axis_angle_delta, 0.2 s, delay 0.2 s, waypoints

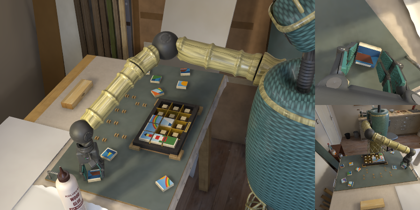R 768 209 959, 0 0 -100, 87 50 0, 60. Base. Camera 86 961 2073, 34 -70 -63, -92 -38 -8

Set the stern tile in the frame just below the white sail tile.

position: 0.0 0.0 -0.2; gripper: 4.6
base: 0.0 0.0 0.0
